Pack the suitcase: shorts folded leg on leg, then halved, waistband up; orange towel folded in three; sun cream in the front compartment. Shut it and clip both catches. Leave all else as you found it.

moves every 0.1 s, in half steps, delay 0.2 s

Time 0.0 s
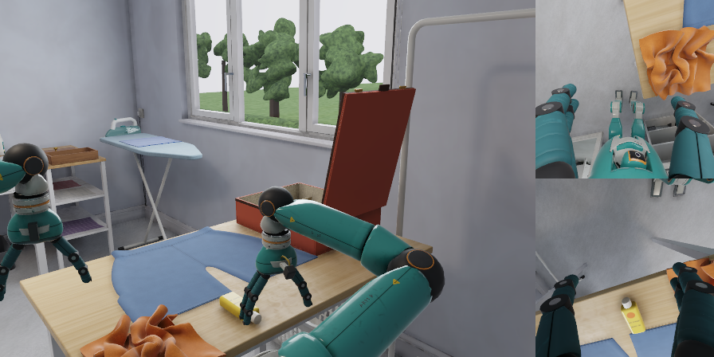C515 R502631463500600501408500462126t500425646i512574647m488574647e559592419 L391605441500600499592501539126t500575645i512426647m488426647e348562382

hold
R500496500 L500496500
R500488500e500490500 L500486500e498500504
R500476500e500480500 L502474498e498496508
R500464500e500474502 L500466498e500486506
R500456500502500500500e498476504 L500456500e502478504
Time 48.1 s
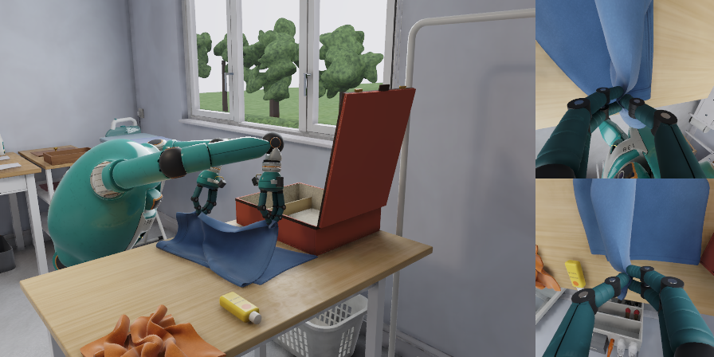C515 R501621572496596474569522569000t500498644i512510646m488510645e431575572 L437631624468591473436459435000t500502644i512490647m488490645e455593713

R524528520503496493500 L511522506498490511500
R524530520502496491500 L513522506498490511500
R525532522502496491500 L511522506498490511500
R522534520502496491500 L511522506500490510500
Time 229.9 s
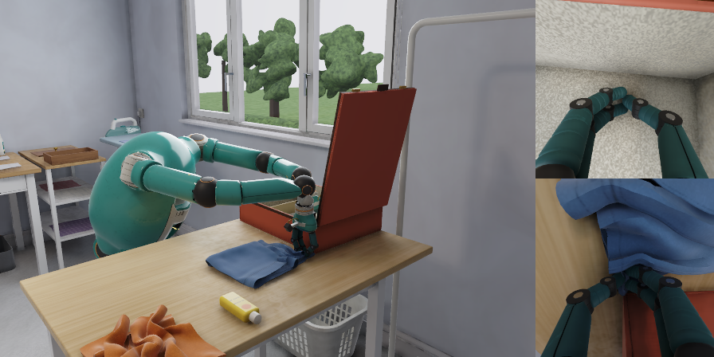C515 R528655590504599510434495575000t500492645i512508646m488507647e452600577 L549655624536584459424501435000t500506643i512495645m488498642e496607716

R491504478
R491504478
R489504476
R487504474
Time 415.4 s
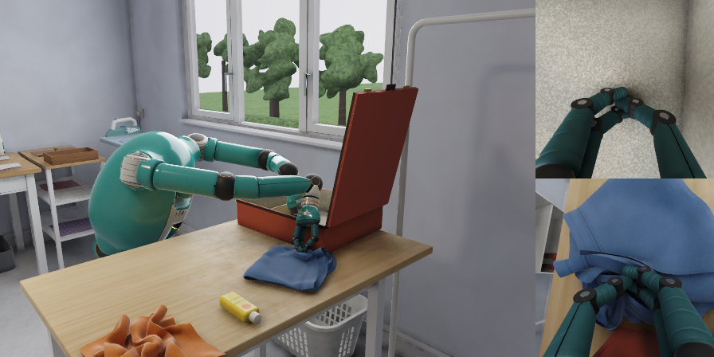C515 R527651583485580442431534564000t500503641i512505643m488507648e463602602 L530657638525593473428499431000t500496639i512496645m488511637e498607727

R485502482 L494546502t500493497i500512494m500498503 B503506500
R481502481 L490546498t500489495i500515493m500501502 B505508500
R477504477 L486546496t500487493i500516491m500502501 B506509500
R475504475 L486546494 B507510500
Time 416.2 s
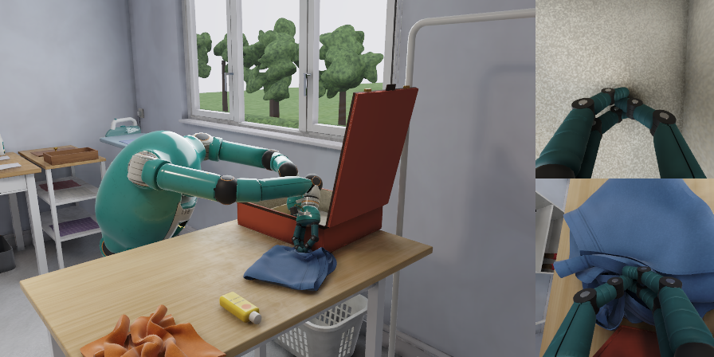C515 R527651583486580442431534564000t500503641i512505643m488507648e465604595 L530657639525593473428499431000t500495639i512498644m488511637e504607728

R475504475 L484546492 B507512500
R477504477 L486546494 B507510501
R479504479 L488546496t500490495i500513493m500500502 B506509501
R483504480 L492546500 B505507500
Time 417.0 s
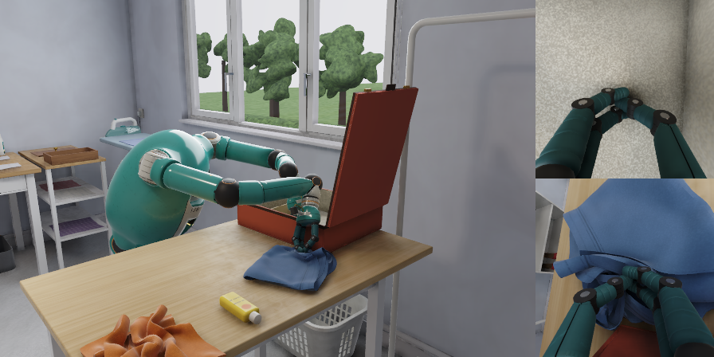C515 R527651583486580442431534564000t500503641i512505643m488507648e466605591 L530657639525593473428499431000t500495639i512498644m488511637e510607729

Lt500492497i500511495m500499503
Lt500496499i500508496m500496505
Lt500498500i500506497m500494505
Lt500499501i500505498m500494506
R496504492 Lt500497500i500507497m500495506
Lt500494498i500509495m500497504
hold
Lt500491496i500512494m500499503
R502504498500500500500 Lt500486492i500517491m500503500
R502502498500500502500
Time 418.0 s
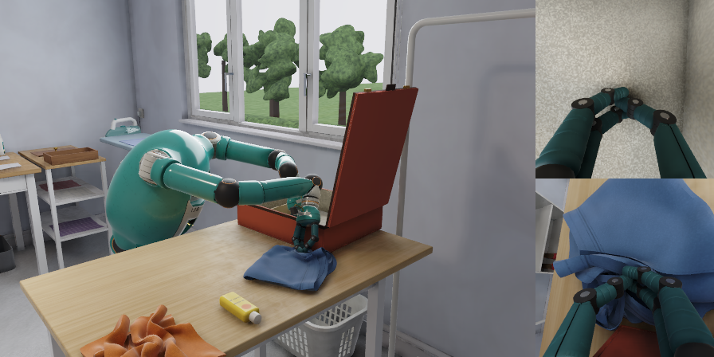C515 R527651583485580442431534564000t500503641i512505643m488507648e466605591 L530657639525593473428499431000t500495639i512497645m488511637e510607729

R496500494496504506500e506490506
R496500494494506506500
R496500492494506506500i500488494e506488506
R494502492494506506500e506486506 Lt500496500i500507497m500495506
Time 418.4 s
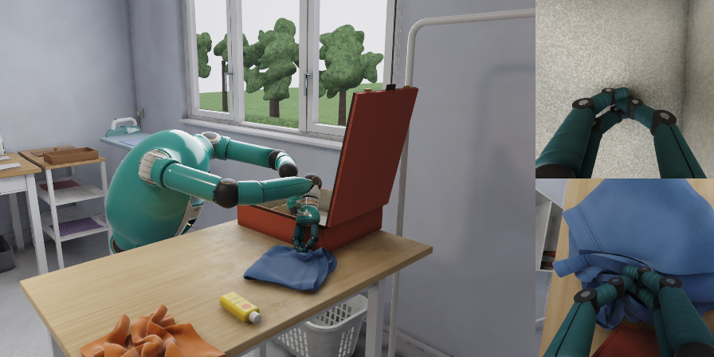C515 R527651583486581442430533563000t500503641i512505643m488505647e466604591 L530657639525593473428499431000t500495638i512498644m488511636e510607729

R494500490e504492504 Lt500510507i500496503m500485511
R496502490494504506500e504494506
Rt500518488
R496502492
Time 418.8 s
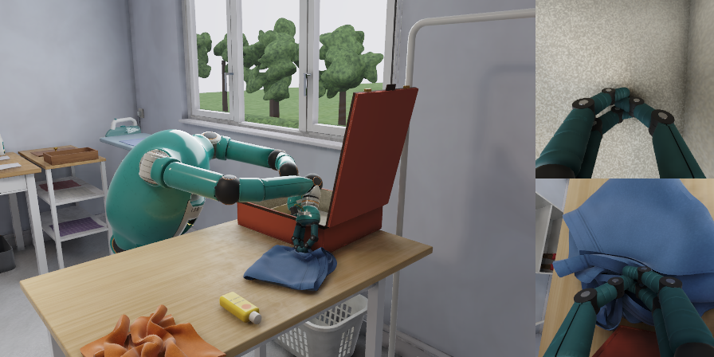C515 R527651583484580442430533564000t500503641i512505643m488505647e467601591 L530657639525593473428499431000t500496639i512498645m488512637e510607729

hold
Rm500476487
hold
Lt500506505i500499501m500487509
R494502490 Lt500501503i500503499m500491507
R492502490492506506500 Lt500499502i500506498m500493507
R490500488e506490506 Lt500498501i500507497m500493506
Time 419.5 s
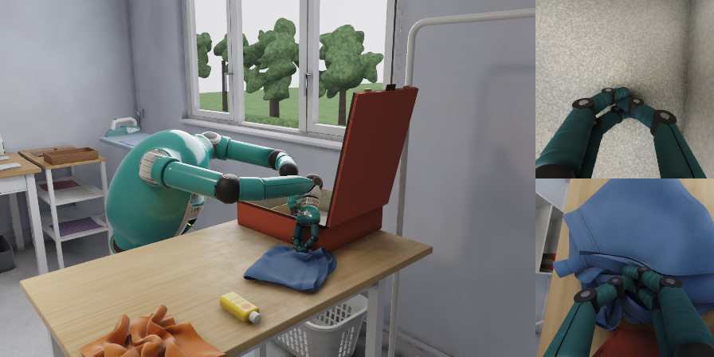C515 R527651583485580442430533563000t500503642i512505643m488504648e467601591 L531657639525593473428499430000t500496639i512498645m488511637e510607729

R490500488492506506500e504484504
R490500486490508508500t500519487e504488508 Lt500500502i500505498m500492507
R488500486m500476486e504492506 Lt500498501i500506497m500493506
hold
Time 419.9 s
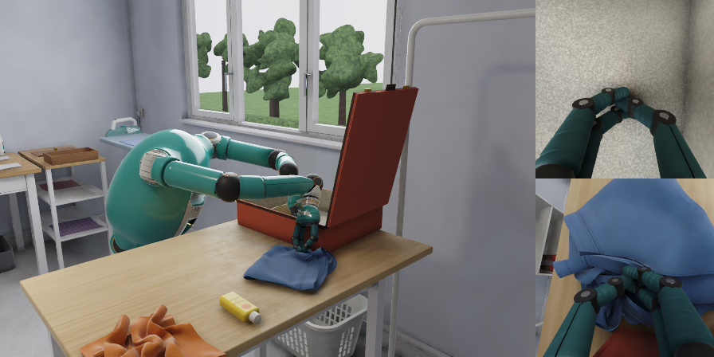C515 R526651583482579441430532564000t500502642i512505643m488505648e467599592 L531657639525593473428499430000t500495639i512498645m488511637e510607729

Lt500499502i500505498
R490502486 Lt500499501i500506497
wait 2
R490502484490506506500 Lt500496500i500508497m500495506
R488500484490506508500e504494506 Lt500494499i500510496m500497505
R486500484490508508500e508490508
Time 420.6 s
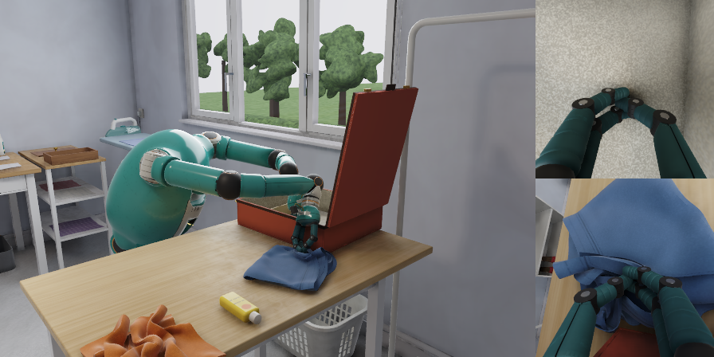C515 R526651583482578441430532564000t500502642i512505643m488505648e468598592 L531657639525593473428499430000t500495639i512498645m488511637e510607729

R486500484490508508500e506492508 Lt500498501i500507497m500494506
R485500482488508508500e506494508 Lt500500502i500504498m500492507
R485500482488508510500i500488494e508494512
Lt500509507i500497502m500485510
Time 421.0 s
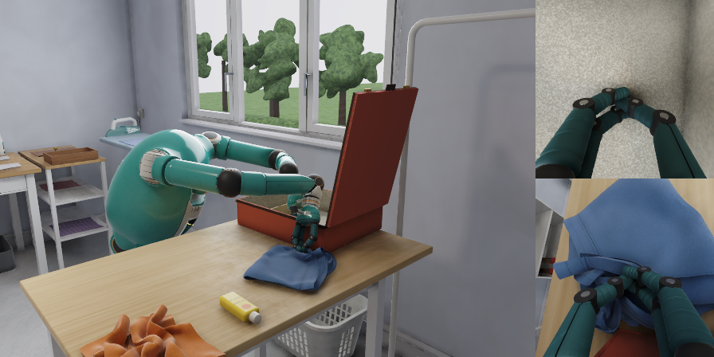C515 R526650583480578440431532565000t500502642i512505643m488505648e468596592 L530657639525593473428499431000t500496639i512498645m488511637e510607729

L502544508
hold
hold
hold
R483500482488508510500
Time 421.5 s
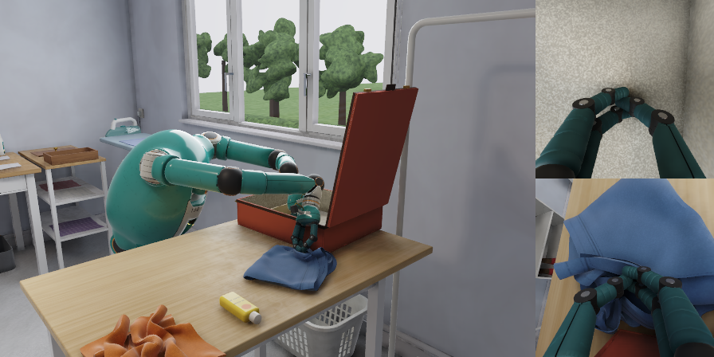C515 R526650583480578440430532564000t500502642i512505643m488505648e468595592 L530657639525593473428499430000t500495640i512497645m488511637e510607729

R483500482486510510500e508498514
R481500483486510510500e508492514
R486502484488508510500e508494514 Lt500509506m500487509
Ri500487494m500485491e513494518
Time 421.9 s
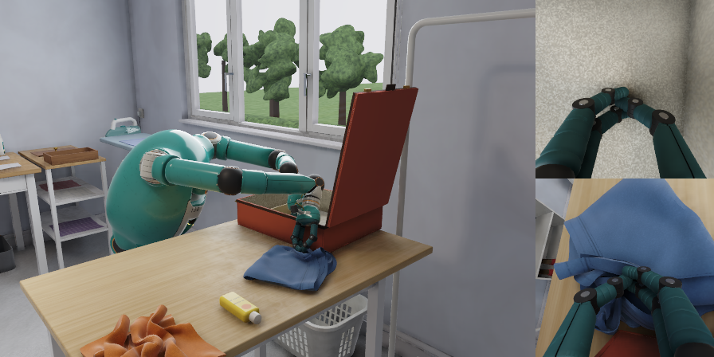C515 R524650581477575439432532565000t500504641i512505643m488497644e468594593 L531657639525593473428499430000t500495640i512497646m488510637e510607729

R504502500496504504500 L502546506
Lt500507504i500501500m500488508
R502504498498500502500 Lt500504503i500503499m500490507
Lt500499501i500507497m500494506
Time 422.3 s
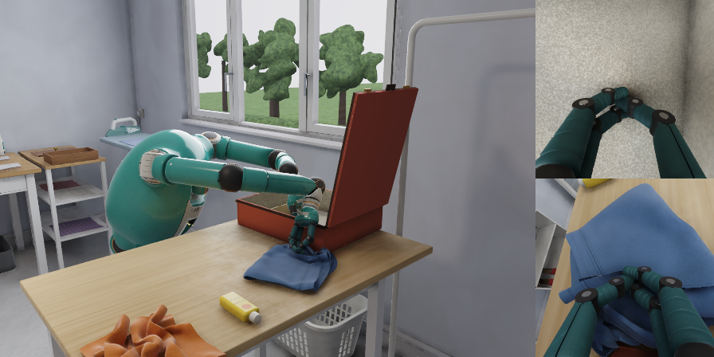C515 R522649581472572437432532566000t500504641i512505643m488496644e470593595 L531657639525593473428499430000t500495640i512497646m488510637e510607729

Lt500491496i500513493m500499503
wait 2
Lt500489495i500514493m500502502
L502544508
R506506498 Lt500503504i500502500m500491508
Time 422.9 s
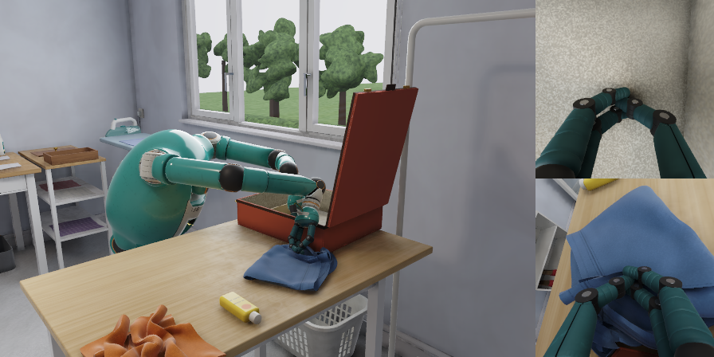C515 R522650581472572436432532566000t500504641i512505644m488496644e470593595 L531657639525593473428499430000t500495639i512499645m488510637e510607729

R508508498 Lt500510506i500496502m500485510
hold
hold
Rt500517488 Lt500509506
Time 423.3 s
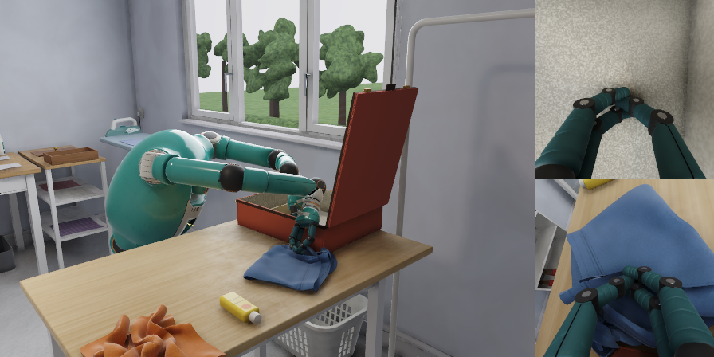C515 R523650581473572436432532566000t500504641i512505644m488496644e470593595 L531657639525593473428499430000t500496639i512498645m488511637e510607729

hold
hold
R498490492t500513491i500490495m500489493e500482498
R494478486t500493500i500505500m500508500e492466490 Lt500508506i500498501m500486509
R496472484504500500500t500472505i500519503m500523503e490466484 Lt500503503i500503499m500490507
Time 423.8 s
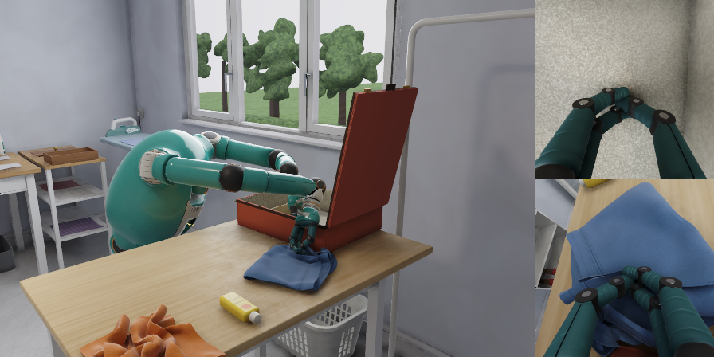C515 R523649580473572436432532566000t500504641i512506644m488497644e470592595 L531657639525593473428499430000t500495639i512498645m488511637e510607729

R500476486510498498500t500466505i500520503m500530503e485466480
R504482490516496496500i500522503e483466478 Lt500501502i500504498m500492507
R506488494522494493500t500481501m500521501 Lt500498501i500507497m500494506
R508492496524494493500i500508500 Lt500496500i500508497m500495506
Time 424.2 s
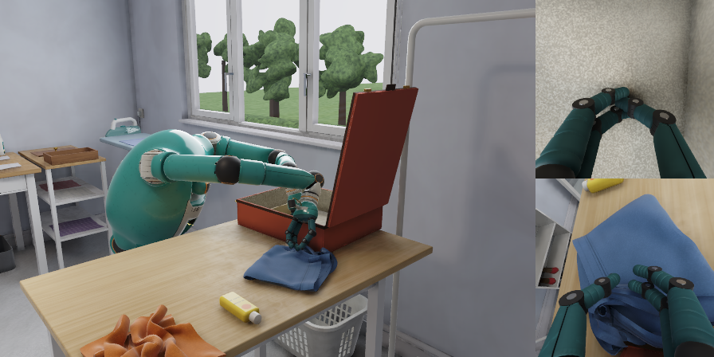C515 R522643578476577441431529566031t500475646i512525646m488521646e467584591 L531657639525593473428499430000t500495639i512498645m488511637e510607729

R510492496522494491500
R510494496522494491500 Lt500499501i500506497m500494506
R510496498522494493500 Lt500503503i500502499m500491507
R512498498522494493500 Lt500504504i500501500m500490508
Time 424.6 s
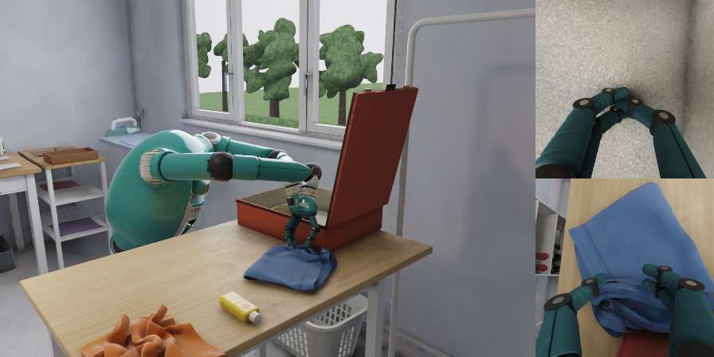C515 R523641577484587454430522567049t500466645i512533647m488532646e462581585 L531657639525593473428499430000t500495639i512498645m488510637e510607729

R512498498524494491500 Lt500503503i500503499m500491507
R512500496524494491500
R512502496522494493500 Lt500504504i500502500m500490508
R514502498522494493500
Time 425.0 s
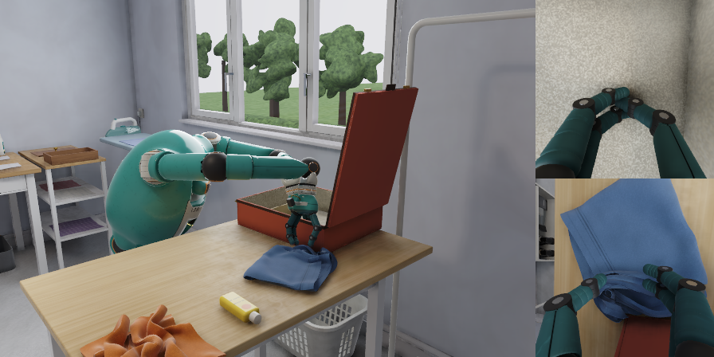C515 R525640577492595471427514567049t500466645i512533647m488533646e458581580 L531657639525593473428499430000t500495639i512498645m488511637e510607729

R514502496522494491500 Lt500502503i500503499m500491507
R516504496522496491500 Lt500504504i500501500m500490508
R518506497524496491500
R520506497524496491500
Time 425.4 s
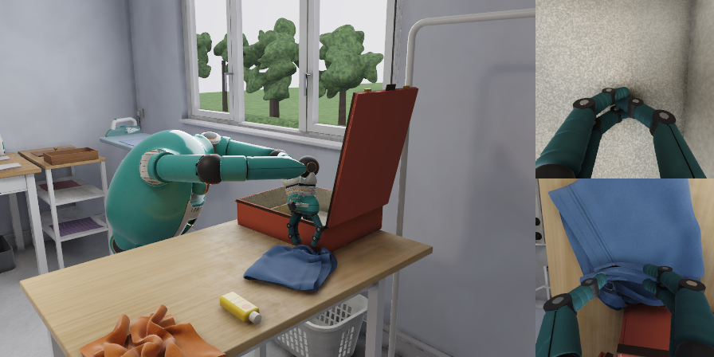C515 R528640577498599485426509566049t500466645i512533647m488533646e455582577 L531657639525593473428499430000t500495639i512498645m488510637e510607729

R520506497522496491500
R520508497520496493500
R518506497518496493500
R516506500514498496500
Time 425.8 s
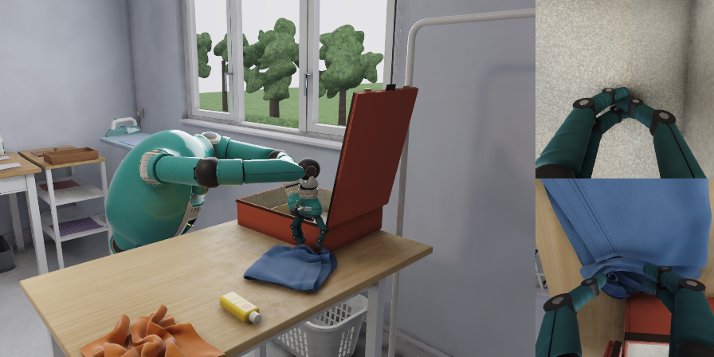C515 R531641577505600501424503565049t500466645i512533647m488533646e455585576 L531657639525593473428499430000t500495639i512498645m488511637e510607729

R512506498508498498500
R508504500504498498500
hold
R504504498
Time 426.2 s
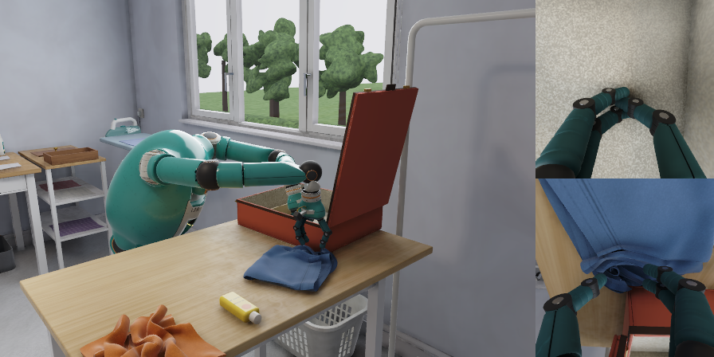C515 R533641578507599509423500563049t500466645i512533647m488533646e455586576 L531657639525593473428499430000t500495639i512498645m488511637e510607729

hold
R502504498
R492502498t500506499i500496499m500496499
R480498499498498500500t500502500i500498500m500498500
R468496499494494498500t500508499i500494499m500494500
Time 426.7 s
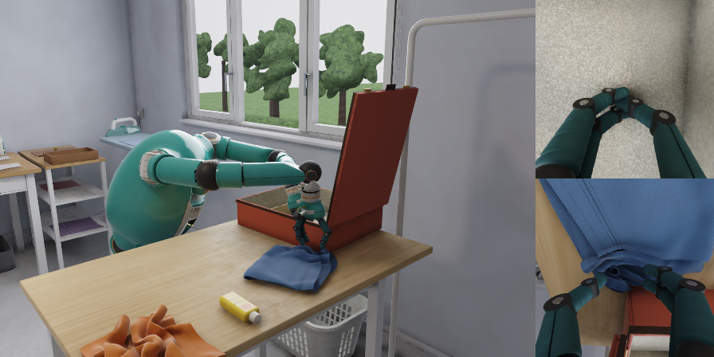C515 R532641578508599508423501564048t500467645i512532646m488532646e454586575 L531657639525593473428499430000t500495639i512498645m488511637e510607729

R458498497492492498500t500499501i500500501m500501501
R452500497494492498500m500501501
R452500499494492498500
R452500499494492498500
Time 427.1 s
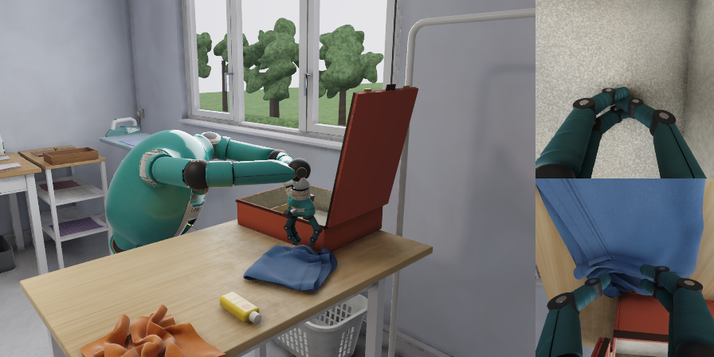C515 R522640577510599503419506559044t500469646i512530647m488530647e444583568 L531657639525593473428499430000t500495639i512498645m488511637e510607729

R452502499494494498500
R454504499494494498500
R456506501494494498500
R456510501496494498500
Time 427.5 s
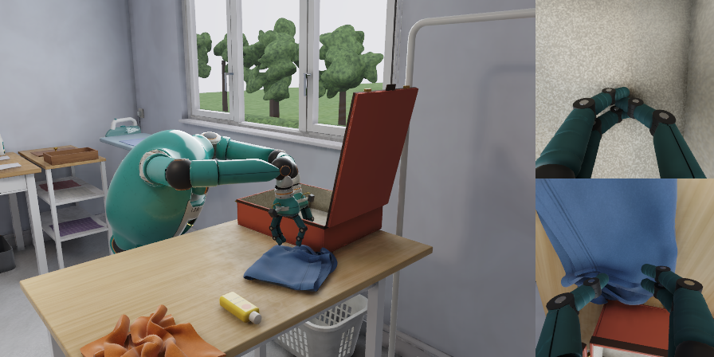C515 R510640578512599498417511554045t500469646i512531647m488531647e433581562 L531657639525593473428499430000t500495639i512498645m488511637e510607729

R456514501496494498500
R456518501496496500500
R456520503496496500500
R460522503496494500500
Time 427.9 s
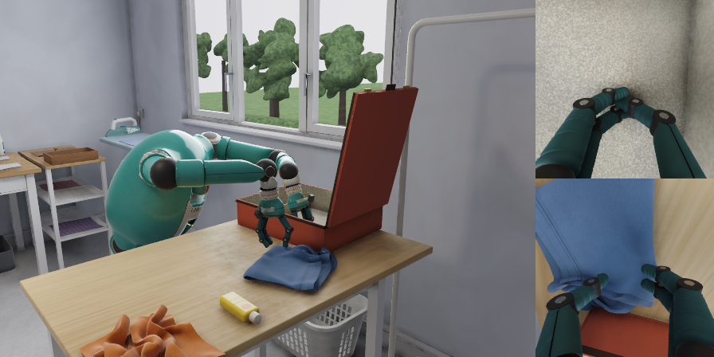C515 R501642578514599495415514551045t500469646i512531647m488531647e423580558 L531657639525593473428499430000t500495639i512498645m488511637e510607729

R466520501496494500500
R476516501
R486512500498498500500
R494508500
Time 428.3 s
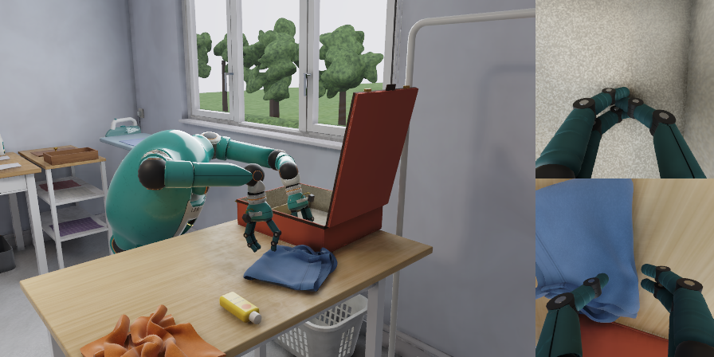C515 R493645579515599492413517547045t500469646i512531647m488531647e416579556 L531657639525593473428499430000t500495639i512498645m488511637e510607729

hold
hold
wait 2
R508506496
R512510492
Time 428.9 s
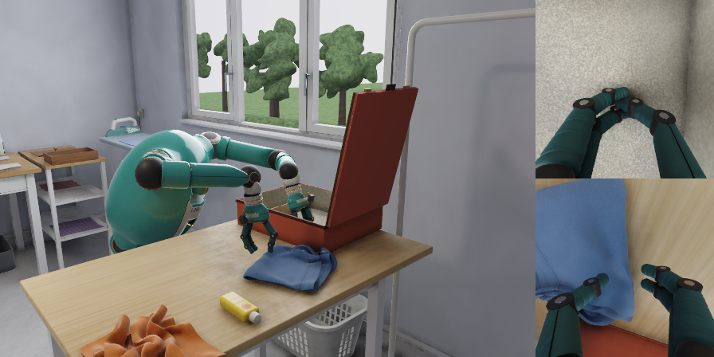C515 R492646579515599492413517547045t500469646i512531647m488531647e415579556 L531657639525593473428499430000t500495639i512498645m488511637e510607729

R514516490
R514518490
R512520490
R510522492500500500500
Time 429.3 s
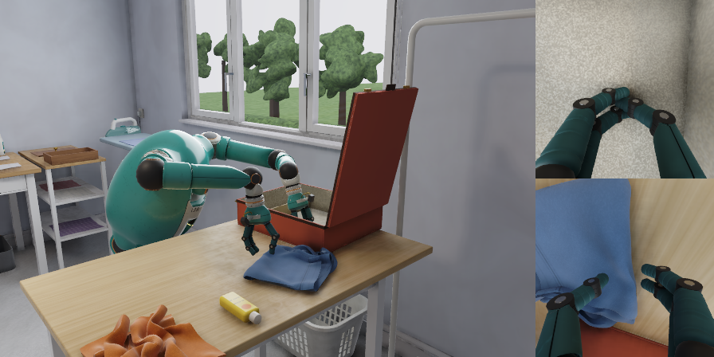C515 R494648577515599492413517547045t500469646i512531647m488531647e417580556 L531657639525593473428499430000t500495639i512498645m488511637e510607729

R508522494
R506520498
R504516498
R504512498
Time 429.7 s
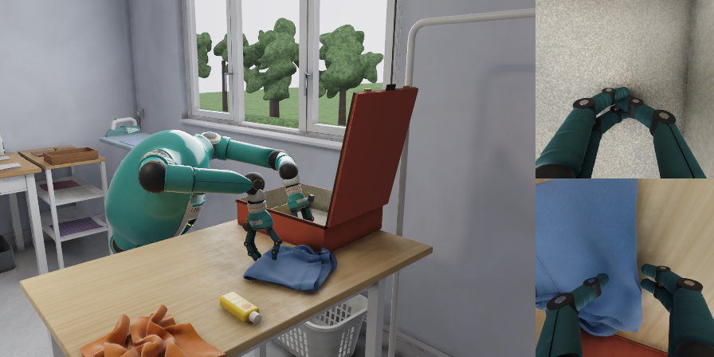C515 R495652576515599492413517547045t500469646i512531647m488531647e418582556 L531657639525593473428499430000t500495639i512498645m488511637e510607729

R504508498
hold
hold
hold
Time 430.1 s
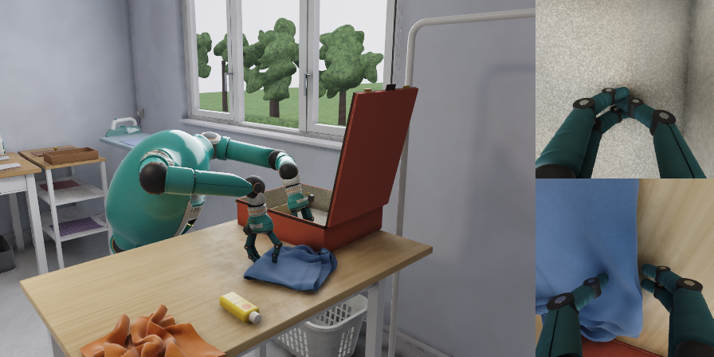C515 R495654576515599492413517547045t500469646i512531647m488531647e418583556 L531657639525593473428499430000t500495639i512498645m488511637e510607729

R504504500
R504506500
R502508500
R502508498
R504508498
R504508498
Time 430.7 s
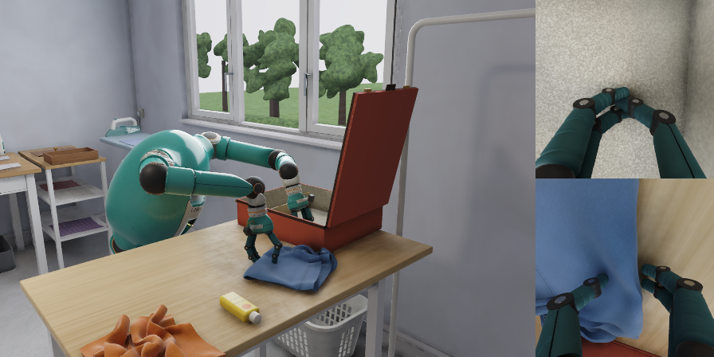C515 R495655576515598492413517547045t500469646i512531647m488531647e418583556 L531657639525593473428499430000t500495639i512498645m488511637e510607729

R504508500
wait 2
Rt500506500i500495500m500495500
hold
Rt500506500i500495500m500495500
Rt500506500i500495500m500495500
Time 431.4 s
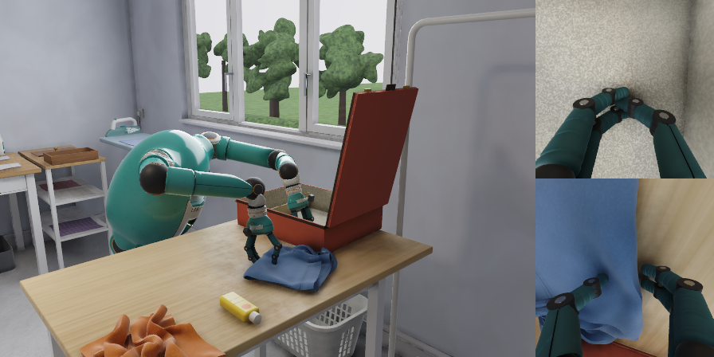C515 R495655576515599492413517547038t500472646i512528647m488527647e418583556 L531657639525593473428499430000t500495639i512498645m488511637e510607729

Rt500506500i500495500m500495500
Rt500506500i500495500m500495500
R502508498t500507499i500495500m500495500
Rt500507499i500495500m500495500
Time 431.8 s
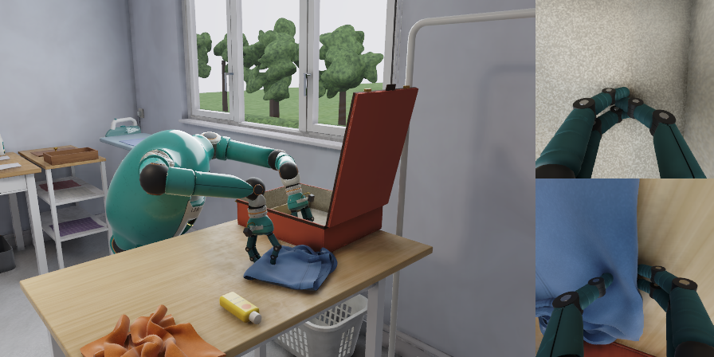C515 R495655576515598492413517547029t500476646i512523647m488523647e418583556 L531657639525593473428499430000t500495639i512498645m488511637e510607729

Rt500502499i500495500m500495500
Ri500495500m500494500
Ri500494500m500494500
Ri500494500m500494500
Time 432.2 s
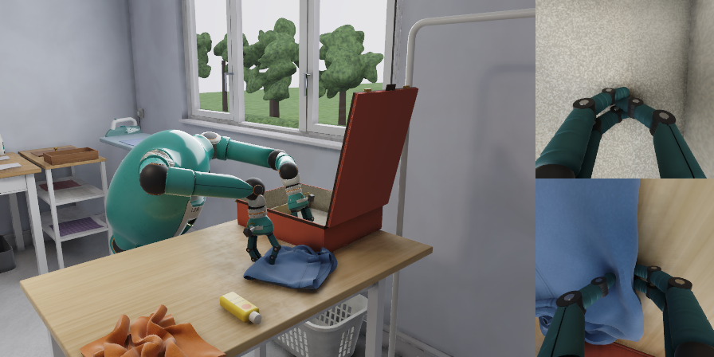C515 R495655576516598492413518547022t500478646i512518647m488517647e418583556 L531657639525593473428499430000t500495639i512498645m488511637e510607729

Rt500501499i500494499m500494499
Ri500493499m500493499
Ri500493499m500493499
R504508498t500501500
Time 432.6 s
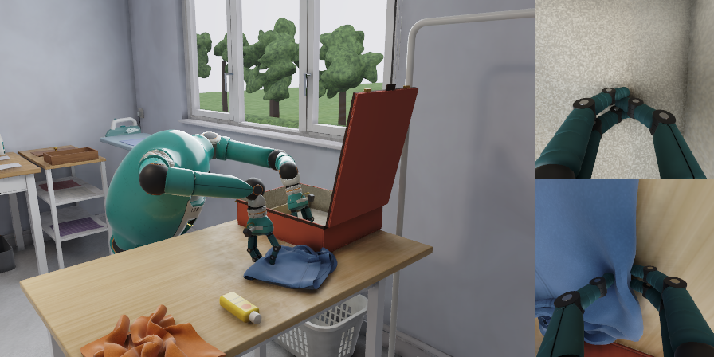C515 R495655576516598492413518547020t500476646i512514647m488514647e418583556 L531657639525593473428499430000t500495639i512498645m488511637e510607729

Ri500494500m500493500
Rt500501500i500494500m500493499
R504506498i500493500m500492499
Ri500492499m500492499
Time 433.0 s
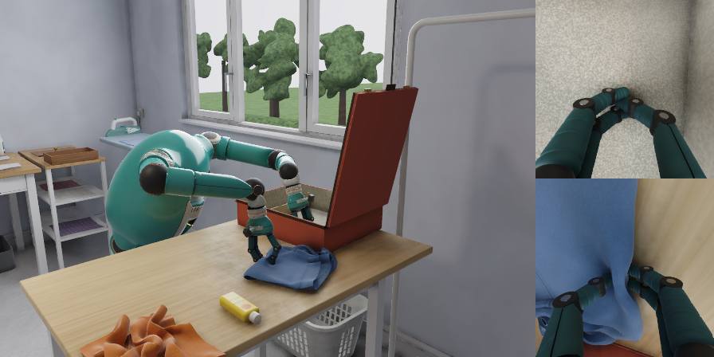C515 R495656576516598492413518547017t500475646i512509648m488509648e418583556 L531657639525593473428499430000t500495639i512498645m488511637e510607729

Ri500496498m500497498
Rt500514496i500489495m500489495
Rt500525490i500482490m500482490
Rt500531486i500478488m500478488
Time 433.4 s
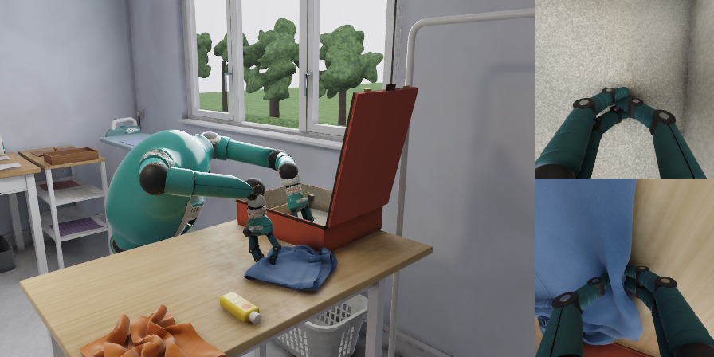C515 R495655576516598492413518547014t500474646i512505647m488505647e418583556 L531657639525593473428499430000t500495639i512498645m488511637e510607729

Rt500527487
hold
Ri500482490
hold
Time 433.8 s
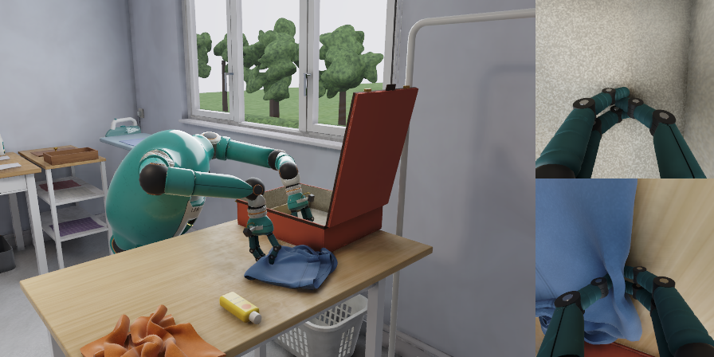C515 R495655576516598492413518547002t500480644i512501645m488499644e418583556 L531657639525593473428499430000t500495639i512498645m488511637e510607729

hold
hold
hold
hold
hold
R502506500
hold
hold
R502508498
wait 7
R502506500
R498504502
R496500504
R494500504
R494500504
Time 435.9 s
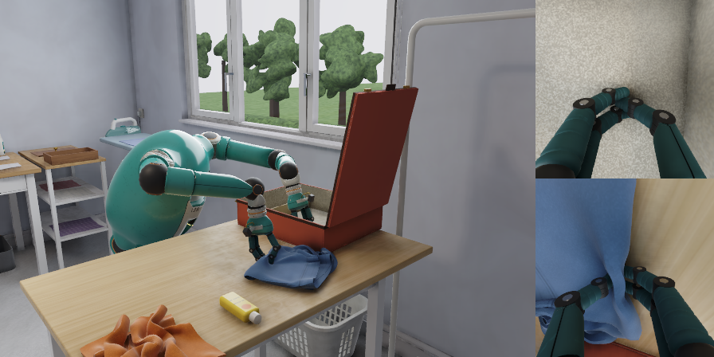C515 R494655576516598492413518547002t500480644i512500645m488499644e417583556 L531657639525593473428499430000t500495639i512498645m488511637e510607729

R494500504
R494500504
R492500504
R492500504502502500500
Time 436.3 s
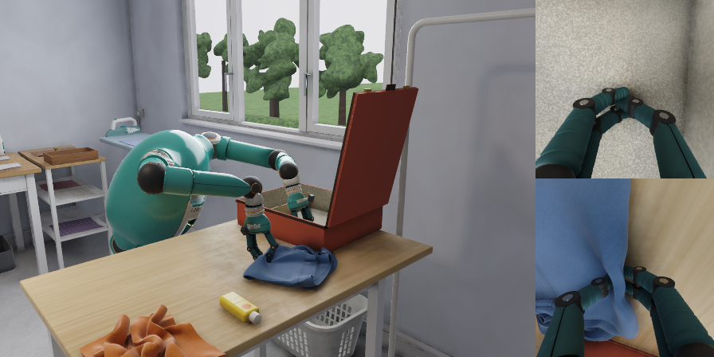C515 R492654578515598492413517547002t500480644i512500645m488499644e416582556 L531657639525593473428499430000t500495639i512498645m488511637e510607729

R494502504
R494502504
R492502504500502502500
R492502504
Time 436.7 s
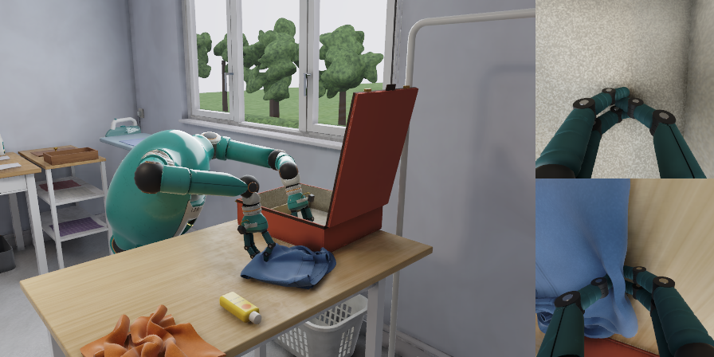C515 R490654579516598492414518548002t500480644i512500645m488499644e414582556 L531657639525593473428499430000t500495639i512498645m488511637e510607729

R494502504
R494504506500502500500
R494504506
R494502504
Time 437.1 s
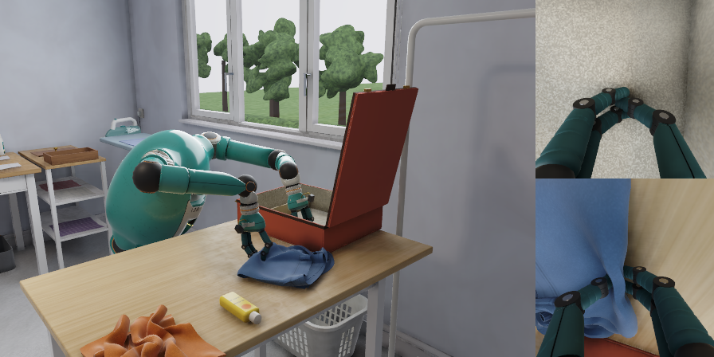C515 R488654580515598492414517549002t500480644i512500645m488499644e413581555 L531657639525593473428499430000t500495639i512498645m488511637e510607729

R492502504
R492502506500502502500
R494502504
R494502504500502500500
